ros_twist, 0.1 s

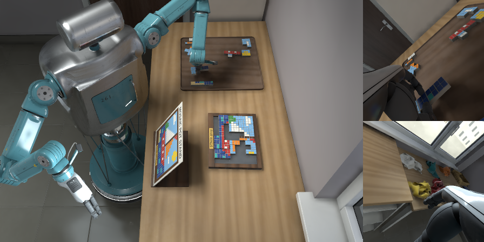R 474 -330 230, 0 0 -100, 100 0 0, 96, tips 15 -12 123, 21 106 124, 4 106 125. L 133 481 48, 0 1 -100, 81 -58 0, 8, tips 19 -30 107, 19 -63 108, 7 -43 67. Base. Camera 1015 -354 1299, -45 36 -82, 65 76 -2

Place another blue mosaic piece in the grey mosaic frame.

right_twist: {linear: {x: 0.000, y: 0.000, z: 0.000}, angular: {x: 0.00, y: 0.00, z: 0.00}}
right_gripper: {position: 0.096}
right_thumb: {thumb_x: 0.000, thumb_y: 0.000, thumb_z: 0.000}
right_index: {index_x: 0.000, index_y: 0.000, index_z: 0.000}
right_middle: {middle_x: 0.000, middle_y: 0.000, middle_z: 0.000}
left_twist: {linear: {x: 0.211, y: -0.114, z: 0.020}, angular: {x: -0.02, y: 0.01, z: 1.40}}
left_gripper: {position: 0.000}
left_thumb: {thumb_x: 0.000, thumb_y: 0.000, thumb_z: 0.000}
left_index: {index_x: 0.000, index_y: 0.000, index_z: 0.000}
left_middle: {middle_x: 0.000, middle_y: 0.000, middle_z: 0.000}
cmd_vel: {linear: {x: 0.000, y: 0.000}, angular: {z: 0.00}}
